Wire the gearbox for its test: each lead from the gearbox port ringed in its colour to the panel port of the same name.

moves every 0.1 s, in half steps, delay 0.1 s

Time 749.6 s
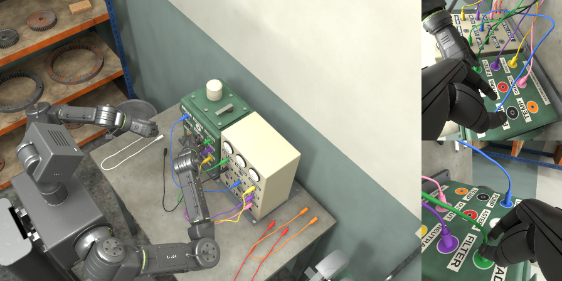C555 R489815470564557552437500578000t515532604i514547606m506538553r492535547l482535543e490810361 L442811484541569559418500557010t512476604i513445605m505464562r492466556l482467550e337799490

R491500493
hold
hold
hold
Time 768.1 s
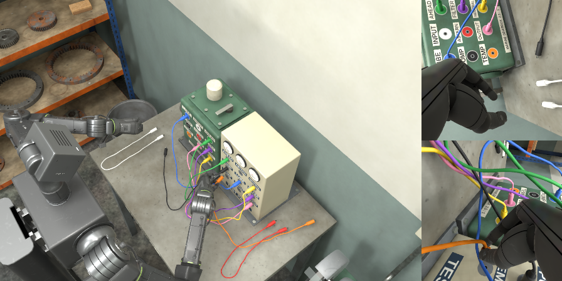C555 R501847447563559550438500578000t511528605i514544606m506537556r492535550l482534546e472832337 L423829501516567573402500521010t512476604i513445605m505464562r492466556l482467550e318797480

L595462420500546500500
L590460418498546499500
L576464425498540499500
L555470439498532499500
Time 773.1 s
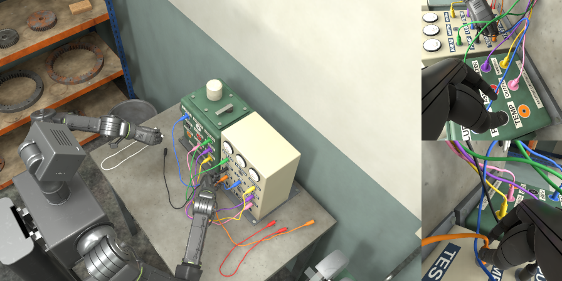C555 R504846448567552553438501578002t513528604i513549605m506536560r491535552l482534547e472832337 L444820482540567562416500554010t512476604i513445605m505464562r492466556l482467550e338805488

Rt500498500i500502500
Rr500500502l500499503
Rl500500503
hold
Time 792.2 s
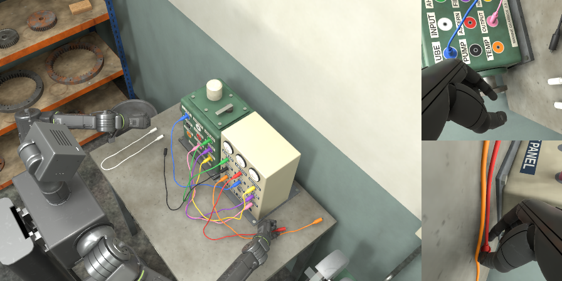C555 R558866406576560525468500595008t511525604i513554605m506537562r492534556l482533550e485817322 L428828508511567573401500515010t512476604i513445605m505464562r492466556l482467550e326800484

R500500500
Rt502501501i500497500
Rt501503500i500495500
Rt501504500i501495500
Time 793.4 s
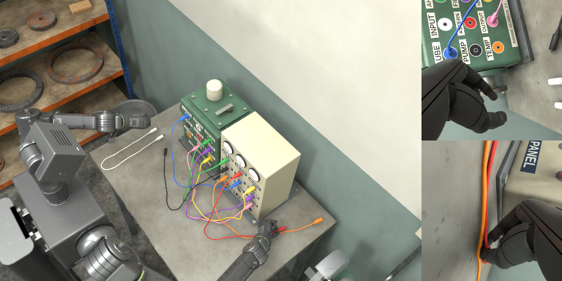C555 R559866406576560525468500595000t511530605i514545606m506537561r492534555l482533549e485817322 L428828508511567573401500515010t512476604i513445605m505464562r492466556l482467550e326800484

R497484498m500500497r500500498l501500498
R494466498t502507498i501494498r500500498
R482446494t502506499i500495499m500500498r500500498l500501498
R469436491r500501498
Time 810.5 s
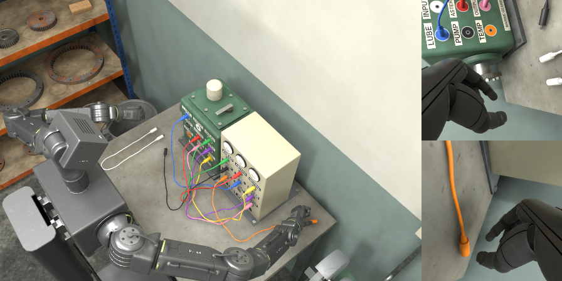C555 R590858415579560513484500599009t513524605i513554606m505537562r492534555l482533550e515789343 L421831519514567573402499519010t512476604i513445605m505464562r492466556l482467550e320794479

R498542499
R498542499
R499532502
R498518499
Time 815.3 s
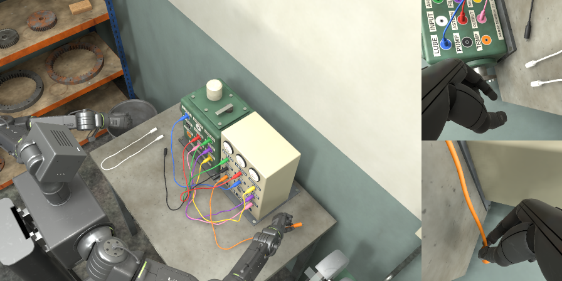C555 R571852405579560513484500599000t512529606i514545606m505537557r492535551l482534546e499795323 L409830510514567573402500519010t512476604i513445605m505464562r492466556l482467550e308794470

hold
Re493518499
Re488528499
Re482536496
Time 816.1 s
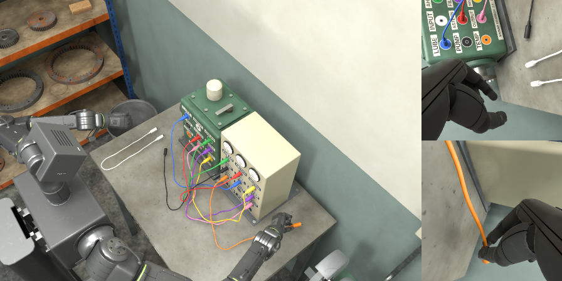C555 R570852404578561514482500598000t512529606i514545606m505537557r492535551l482534546e496801322 L409831510514567573402500519010t512476604i513445605m505464562r492466556l482467550e308794470

R430462450501474498500e488452417
R421460446501470498500t501510497i501492497
R417458443500470500500t501511497
R417458443500470500500i501491497r500500499l501500499
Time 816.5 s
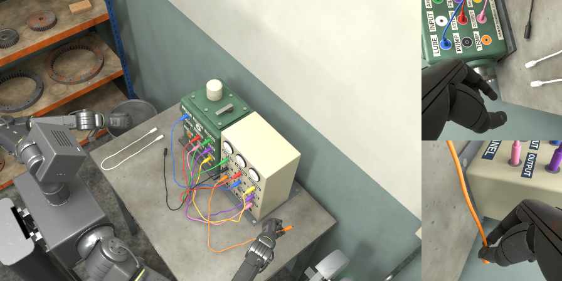C555 R559846397576559526468500595000t512529606i514544606m505537557r492535551l482534546e493796309 L409830510514567573402500519010t512476604i513445605m505464562r492466556l482467550e308794470

R417456443500468500500t502513496i502490497m500500499
R416456445503468500500t502514496i502490496m500500498r500501498l500500498
R416454445503468500500
R416454452503468500500m500500498r500501498
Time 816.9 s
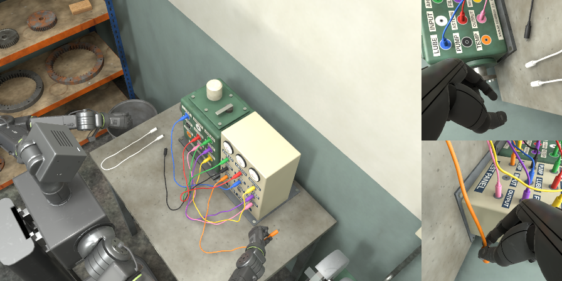C555 R545839388571559538453500588000t512530605i514544606m505537555r492535549l482534544e488788296 L409831510514567573402500519010t512476604i513445605m505464562r492466556l482467550e308794470

R414454464501470498500
R411454487501476498500
R410458511500482500500
R413460534
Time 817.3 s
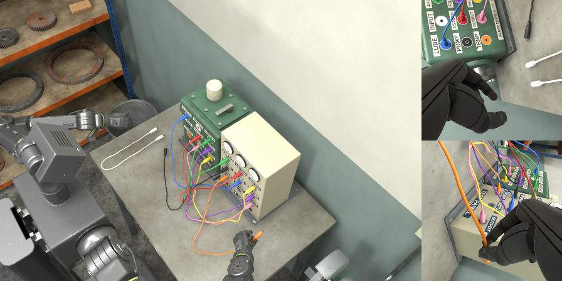C555 R531832384565558549440500580000t512530605i514545606m505537554r492536548l482534544e482778287 L409830510514567573402499519010t512476604i513445605m505464562r492466556l482467550e308794470

R416464549
R419464559t501511497i501489497
R420464564t501508498i501492498m500500501r500500501
R420464564m500500502r500499502l501500501
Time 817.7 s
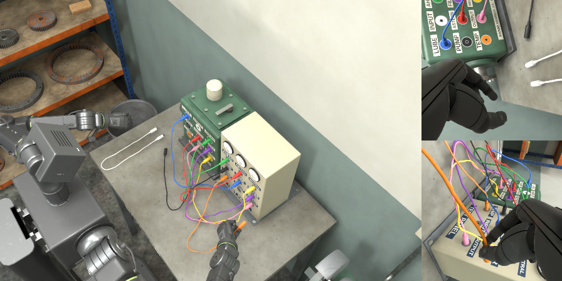C555 R518826392563559551437500578000t512531605i514546606m505537554r492536548l482534544e482774286 L409831510514567573402499519010t512476604i513445605m505464562r492466556l482467550e308794471

R420464564i501491497e516542525
R421464565m500500502l501500502e519550530
R423466567e521566542
R426470569e521584554
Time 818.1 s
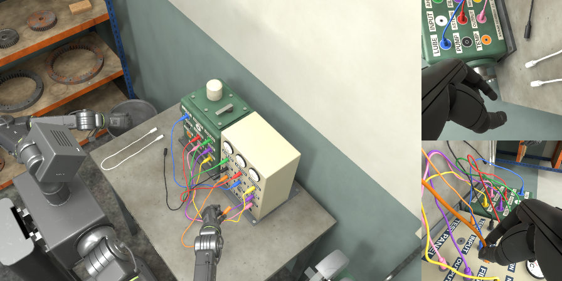C555 R505821403563559551437500578000t512529606i514544606m505537556r492535550l482534545e484781290 L409830510514567573402499519010t512476604i513445605m505464562r492466556l482467550e308794471

R428474570
R431480573
R433482577
R433486580
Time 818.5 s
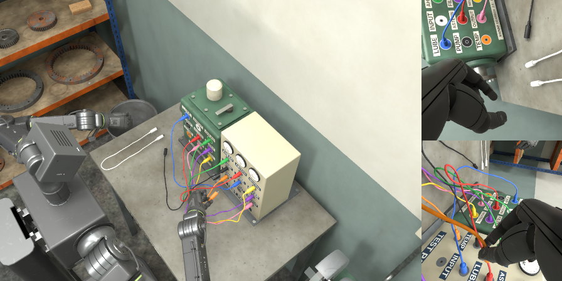C555 R494817415563559551438500578000t512529606i514544606m505537557r492535550l482534546e488795300 L409831510514567573402499519010t512476604i513445605m505464562r492466556l482467550e308794471

R435488581
R433488582
R433490582
R432490581
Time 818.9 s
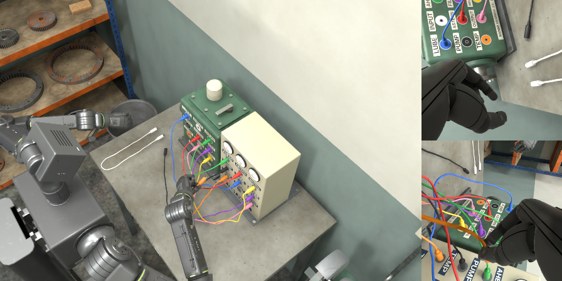C555 R483815428563559551438500578000t512529606i514544606m505537557r492535550l482534546e490810319 L409831510514567573402499519010t512476604i513445605m505464562r492466556l482467550e308794470

R433490580
R435488581
R436490582
R439494592
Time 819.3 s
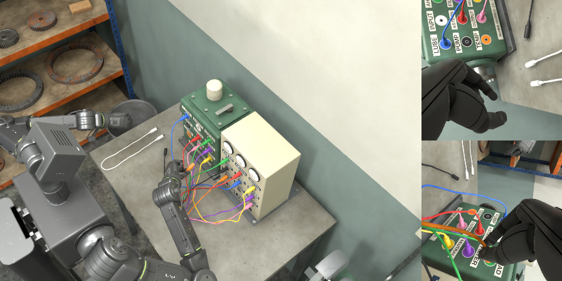C555 R473814442563559551438500578000t512529606i514544606m505537557r492535550l482534546e488818340 L409831510514567573402500519010t512476604i513445605m505464562r492466556l482467550e308794470

R443500600t501511497i501492498r500500501
R453510613t502512496i502491497
R463520623t502513496m500500499r500500499l500500499e468492609
R472530628t502513496i502489496e474478602
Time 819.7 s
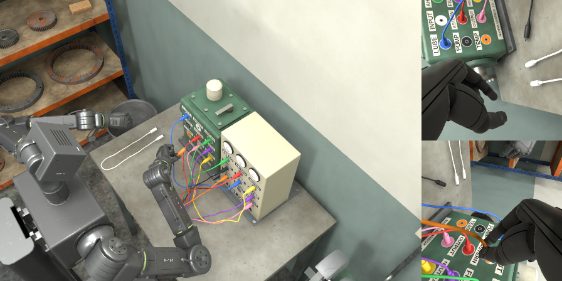C555 R464815460563559550438500578000t511530605i514544606m505537557r492535551l482534546e483821360 L409831510514567573402500519010t512476604i513445605m505464562r492466556l482467550e308794470

R477540624t502513496i501488496m500500498r500501498l500500498e472478592
R485558600
R491576574m500501498r500501499
R491588554
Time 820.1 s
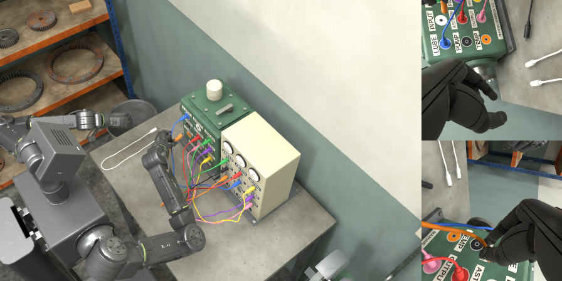C555 R461822479563559550438500578000t511530605i514544606m505537555r492536549l482534544e478818375 L409831511514567573402500519010t512476604i513445605m505464562r492466556l482467550e308794470

R486590545
R473582550
R463570557e454504543
R466560560e465488549
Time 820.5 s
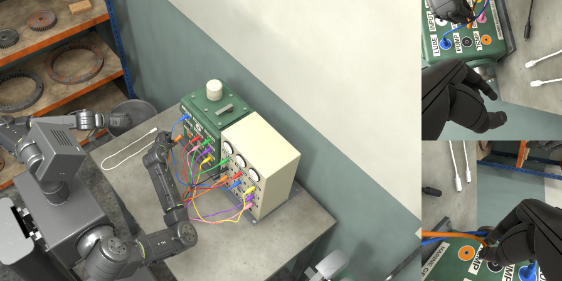C555 R458836488563559551438500578000t511529605i514544606m505538554r492536548l482534544e471821379 L409831510514567573402500519010t512476604i513445605m505464562r492466556l482467550e308794470

R480550555e480474548
R506538541e500468536
R529528525e518466522
R530516511e520474510
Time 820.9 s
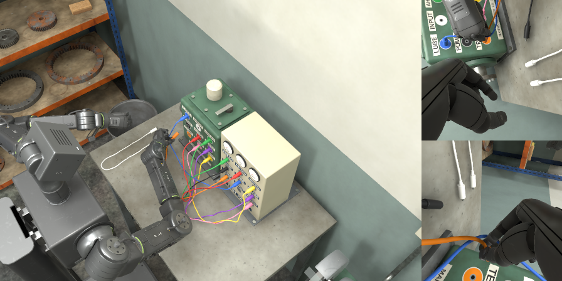C555 R455844497563558551438500578000t511529605i514543605m505538554r492536548l482534544e467818387 L409831510514567573402500519010t512476604i513445605m505464562r492466556l482467550e308794470

R522508502t502511497i501492497
R508502499i501493498m500499501r500499501
Ri501492498m500499502l500500501
Rt503513496i502492497
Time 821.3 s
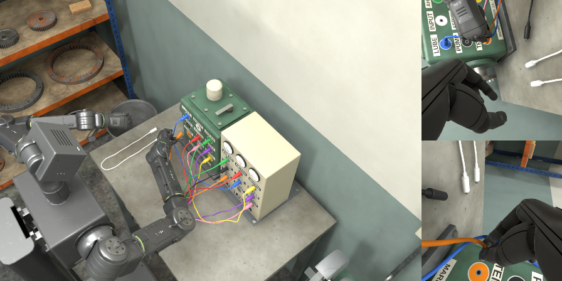C555 R458845498563559551437500578000t510528606i514543605m505537554r492535549l482534544e470815388 L409831510514567573402500519010t512476604i513445605m505464562r492466556l482467550e308794470

Rt503514496i502490496
Rt503514496i502489496m500500499r499500499l500500499
Rt503514496
R505502496r500501499l500501499
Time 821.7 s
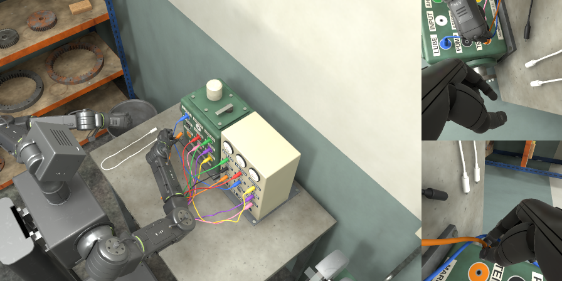C555 R458845498563559551437499578000t510530605i515544606m505537555r491535549l482534544e470815388 L409831510514567573402500519010t512476604i513445605m505464562r492466556l482467550e308794470

R519506489m500501499r500501499e519488495
R529510485e529484489
R531512483e527486488
R524510486t503511497i500492497
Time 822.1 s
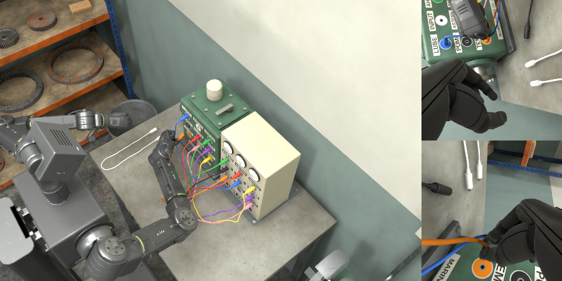C555 R461846497563558551437499578000t510529605i515543606m505538554r491536548l482535543e472814387 L409831510514567573402500519010t512476604i513445605m505464562r492466556l482467550e308794470

R515504491t503510498i500493498m500499501r500499501l501499501
R508500496m500499502r500499502
R504500501l501499502
R506500502m500500502r500500502
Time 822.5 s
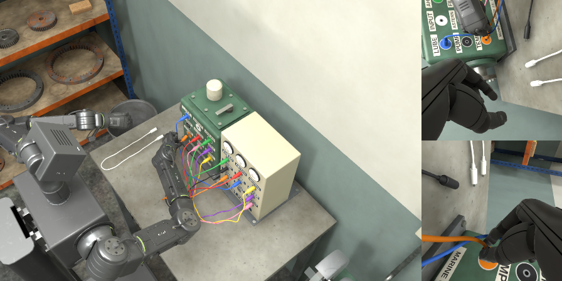C555 R464847496563559551437499578000t510529606i514544606m505537555r492535549l482534544e474813386 L409831510514567573402500519010t512476604i513445605m505464562r492466556l482467550e308794470

R506498502
R506498502
R503498502
R501496506
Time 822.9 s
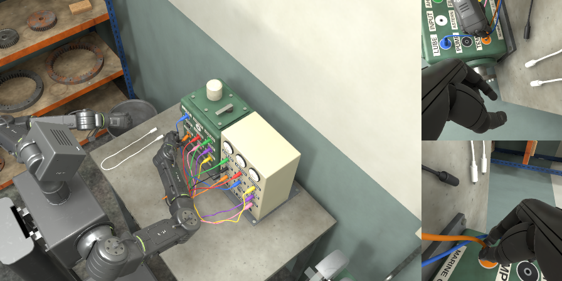C555 R465847497563559551438500578000t511529606i514543606m505537557r492535551l482534546e474813386 L409831510514567573402500519010t512476604i513445605m505464562r492466556l482467550e308794470

R498496509
R500494513e499482517
R502496517501500498500t502513496i502492497e498478522
R505496519t501514496i501491497r500500499e498478522
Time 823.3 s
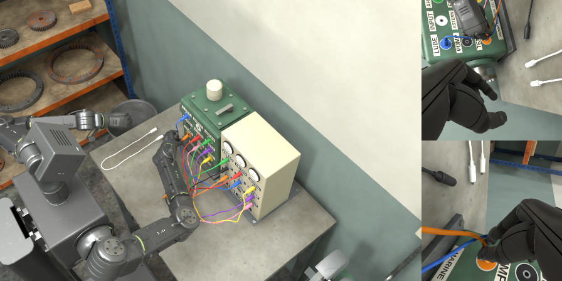C555 R464847498563559551437500578000t512528606i514543605m505537557r492535551l482534546e474812388 L409831510514567573402500519010t512476604i513445605m505464562r492466556l482467550e308794470

R511498516502500497500t500515495i501490496m500500499l500500499e498484516
R517500514502500497500t500517495i502489496m500500498r500500498
R524500511502500497500l500501499
R525502510502500497500m500500498r500501498l500501499
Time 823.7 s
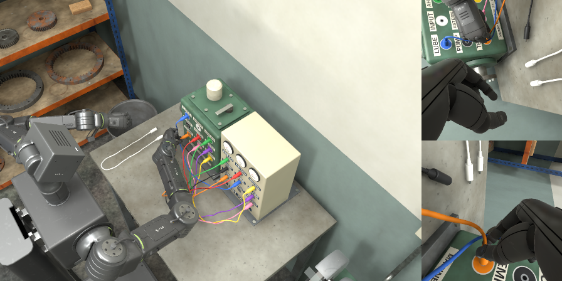C555 R464846501564557552437499578000t517530606i516544606m505537555r492535549l482534545e474809390 L408830510514567573402500519010t512476604i513445605m505464562r492466556l482467550e308794471

R524502508l500501499
hold
hold
hold
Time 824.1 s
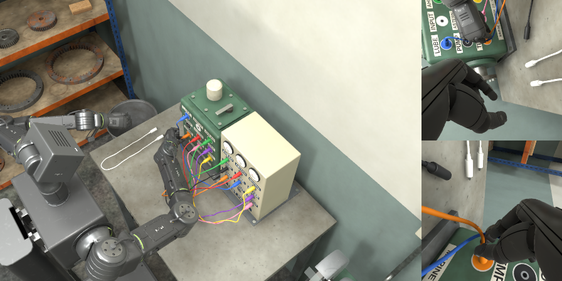C555 R465846501564556552437499578000t518529606i518544606m505537554r492536548l482535543e474809390 L408830510514567573402500519010t512476604i513445605m505464562r492466556l482467550e308794471

R510504500
R505502496
R501502493
R496502492
R496500492
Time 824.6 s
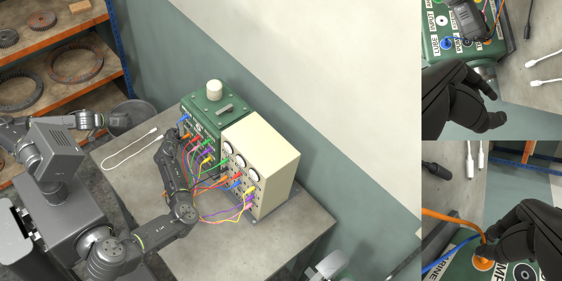C555 R465846501564556552437499578000t517530606i518544606m505537554r492536548l482535543e474809390 L409831510514567573402500519010t512476604i513445605m505464562r492466556l482467550e308794471

hold
hold
hold
hold
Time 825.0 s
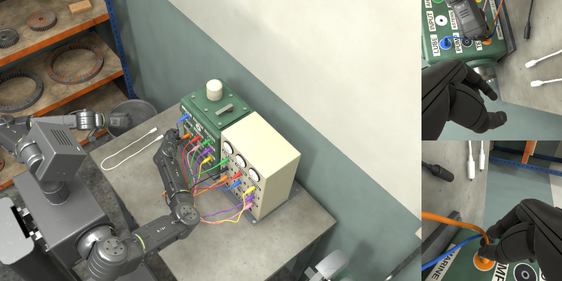C555 R465846500564556552437500578000t513531606i518543606m505537554r492536548l482535543e474810389 L409831510514567573402500519010t512476604i513445605m505464562r492466556l482467550e308794470

hold
hold
R497498498
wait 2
Rt500512496i498490496
Rt500505498i497498499m500500503r500498502l501499502
Rt500497499i498507500m500501506r500497504l501497504
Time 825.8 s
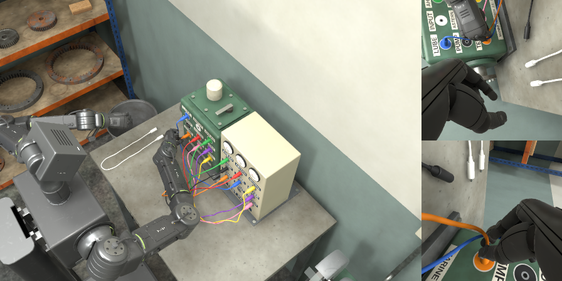C555 R465847500564556552437499578000t512530606i515543605m505537554r492536548l482535544e474810389 L409831510514567573402500519010t512476604i513445605m505464562r492466556l482467550e308794470

Rt501494499i498512500m500501506r500499504l500499503
Rt501494499i498513499m500500505r500500503l500499503
Ri498511498m500499503r500499503
Rt500499500i498508499m500500501r500500502
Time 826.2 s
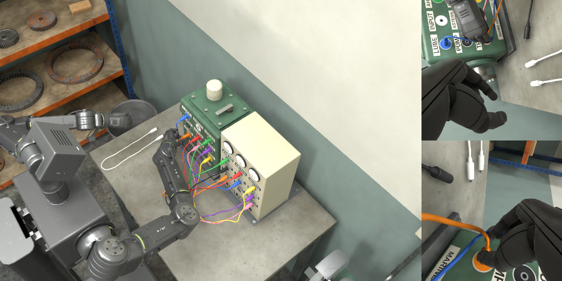C555 R465846500564556552437499578008t513524605i513553605m505537561r492534552l482533548e474810389 L409831510514567573402500519010t512476604i513445605m505464562r492466556l482467550e308794470

Rm500499501r500500502l500500502
hold
Ri499502501r500500501
Ri499501501
Ri500500501
Ri500499501
Ri500499501
Ri500498501
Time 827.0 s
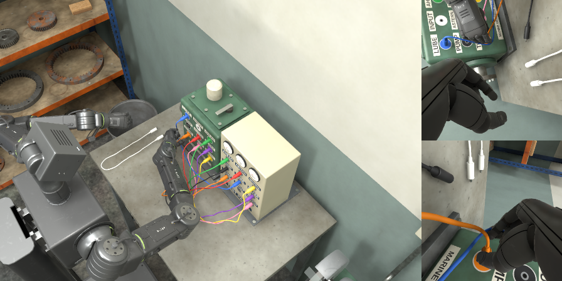C555 R465846500564556552437500578010t513524605i512558605m505536562r492534555l482533550e474810389 L409831510514567573402500519010t512476604i513445605m505464562r492466556l482467550e308794470

Ri500498500
hold
hold
hold
R484486485
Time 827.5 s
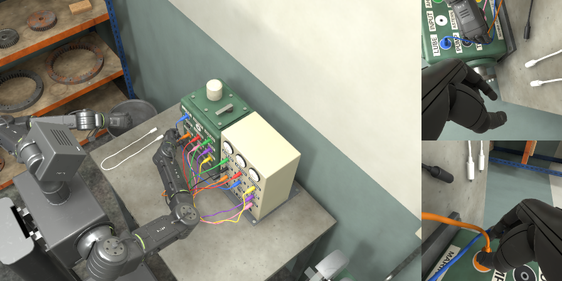C555 R465846500564556552437500578009t513524605i513555605m505536562r492534555l482533550e474810389 L409831510514567573402500519010t512476604i513445605m505464562r492466556l482467550e308794470

R466470469
R448450447500502500500
R437438428499502502500
R435430411498504503500
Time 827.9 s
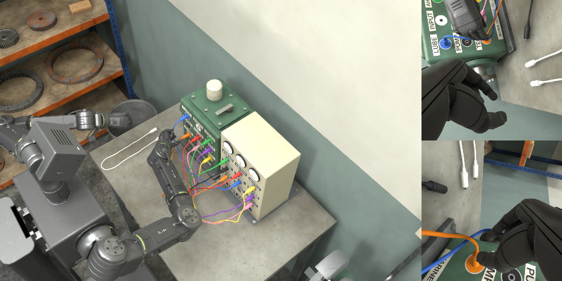C555 R459842495564556552437500578009t513524605i512555605m505536562r492534555l482533550e476811387 L409831511514567573402500519010t512476604i513445605m505464562r492466556l482467550e308794470

R440428395496506505500 L502500494
R458430384495508506500e534500456 L519508485502498501500
R481434374495508506500 L541518471503496500500
R517446371495508506500 L568530454506494499500
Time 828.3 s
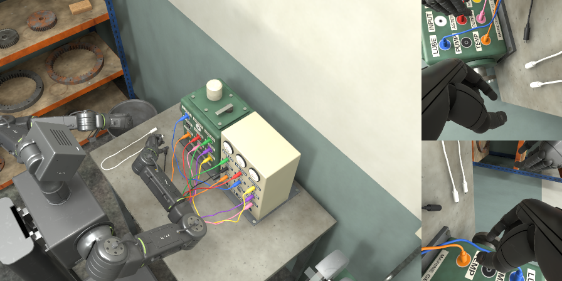C555 R450830479564559549440499580009t513524605i512555606m505536562r492534555l482533550e480812381 L410831509513567573402499518010t512476604i513445605m505464562r492466556l482467550e308794471

R550458371495508506500 L589540440506492499500e584596525
R573468374 L604546431508492499500e608636498
R583472377496506505500 L613548423507492498500
R586474380496506505500 L618548420507492498500
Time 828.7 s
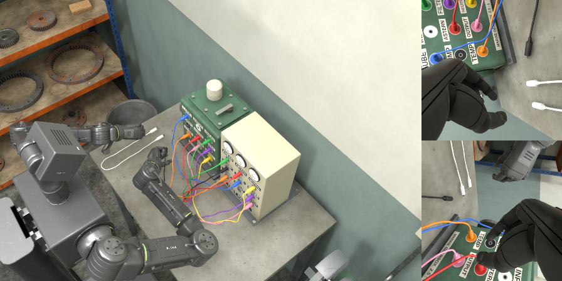C555 R457824458564562546443499582009t513524605i512555606m505536562r492534555l482533550e489811366 L424838501509564576401499513010t512476604i513445605m505464562r492466556l482467550e320808474

R586476380496506505500 L615548420506494499500
R589476379496506502500 L604558439506494499500
R592478382496506502500e529434345 L585568460506496499500
R597482388496506502500 L554572489
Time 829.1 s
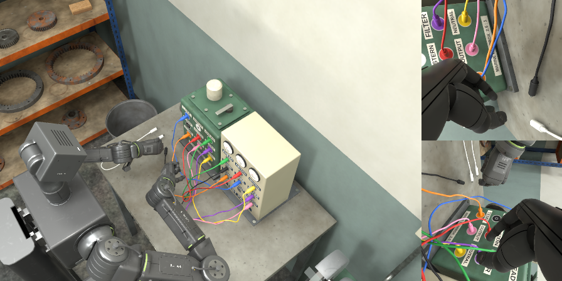C555 R471820439563564543445499583009t513524605i512555606m505536562r492534555l482533550e497805344 L442847490506562579400499508010t512476604i513445605m505464562r492466556l482467550e341830466

R601486393496504505500 L527566508
R602488392496504505500 L508546516
R600486391498504503500
R597486388498506503500
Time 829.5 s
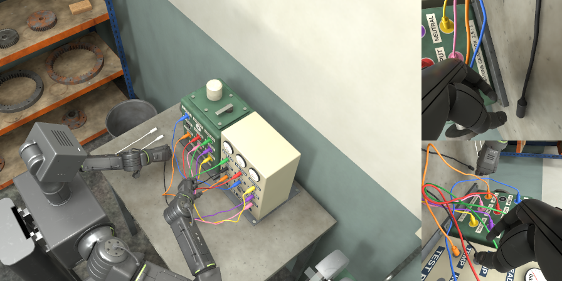C555 R488818421563567540447499585009t513524605i512555606m505536562r492534555l482533550e498792318 L447857491505560579400499508010t512476604i513445605m505464562r492466556l482467550e348835461

R594486386 L497502500
R594488388498504503500
R594490393498504503500
R584490408
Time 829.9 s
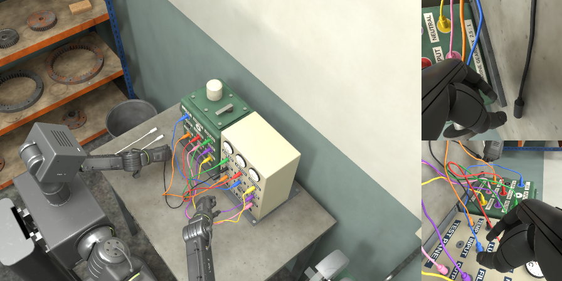C555 R503816402562568538448499586009t513524605i512555606m505536562r492534555l482533550e489778295 L447858491506561579400499508010t512476604i513445605m505464562r492466556l482467550e348835461

R569492427499504502500
R544492453
hold
R506498492500502500500
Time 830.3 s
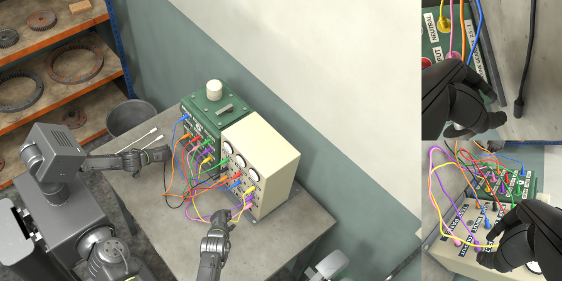C555 R514815391562569537450499587009t513524605i512555606m505536562r492534555l482533550e481770286 L447858491506561579400499508010t512476604i513445605m505464562r492466556l482467550e348835461

hold
hold
hold
L496516505501498498500
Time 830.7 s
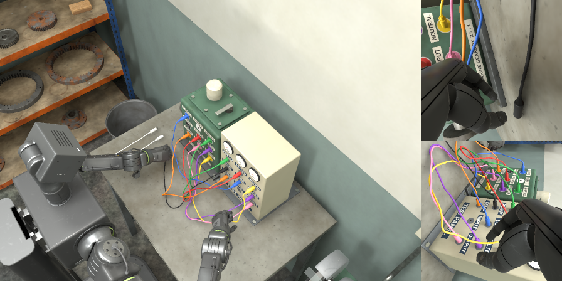C555 R515815390563569536451499587009t513524605i512555606m505536562r492534555l482533550e481770285 L447858491506561579400499508010t512476604i513445605m505464562r492466556l482467550e348835461

L497532508
L497542508
L496542505
L496532502
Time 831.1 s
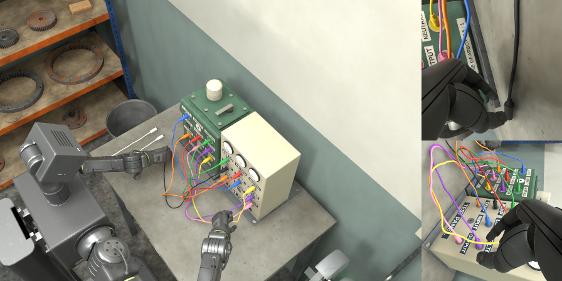C555 R515815390563569536451499587009t513524605i512555606m505536562r492534555l482533550e481770285 L447863492505560580400500507010t512476604i513445605m505464562r492466556l482467550e347835459

hold
L497508500
hold
hold
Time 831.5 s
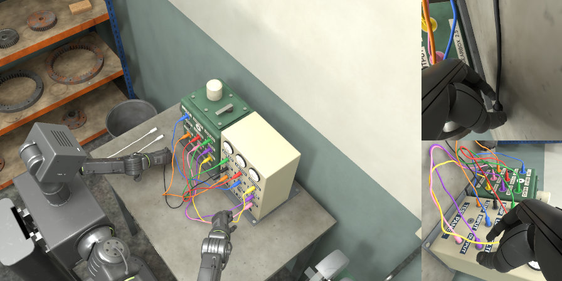C555 R515815390563569536451499587009t513524605i512555606m505536562r492534555l482533550e481770285 L447866492505560580400500507010t512476604i513445605m505464562r492466556l482467550e347836458

Lt500498500i500503500
Lt500495500i500505500
Li500506500
Lt500496500i500506500
Lt500496500i501506500
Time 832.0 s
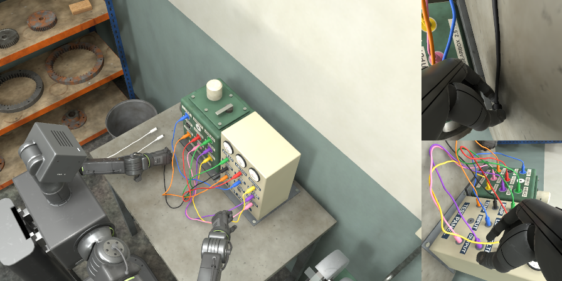C555 R515815390563569536451499587009t513524605i512555606m505536562r492534555l482533550e481770285 L447866492505560580400500507004t512473604i513449606m505464562r492466556l482467550e347836458

Lt500496500i501506500
Lt500496500i501507499
Lt501497499i501506498
Lt501494498i501507497m500500498r500500498l500500498
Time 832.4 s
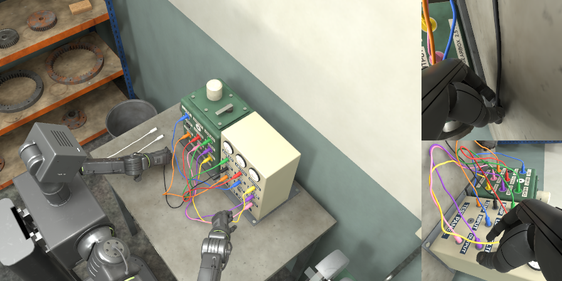C555 R515815390563569536451499587009t513524605i512555606m505536562r492534555l482533550e481770285 L447866492505560580400500507000t512470605i513453606m505464562r492466556l482467550e347836458

Lt501495498i501504498m500500497l501500498
Lt501492498i501506498r500500497
Lm500500498l500500498
L498496499m500500498r500500498
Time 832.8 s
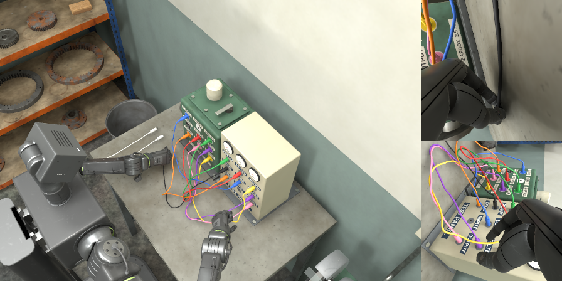C555 R515815390563569536451499587009t513524605i512555606m505536562r492534555l482533550e481770285 L447866492505560580400500507000t512472605i514456606m505464560r492466553l482467548e347836458

L498484499
L499466494
L498446483
L498436470
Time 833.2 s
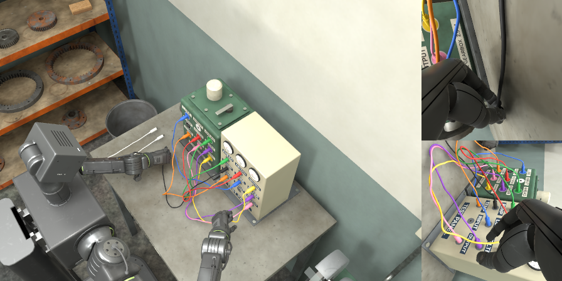C555 R515815390563569536451499587009t513524605i512555606m505536562r492534555l482533550e481770285 L447864492505560580400500507000t512473605i514457605m505464558r492466552l482467547e347836459

L497438462
L497448465
L497466475
hold
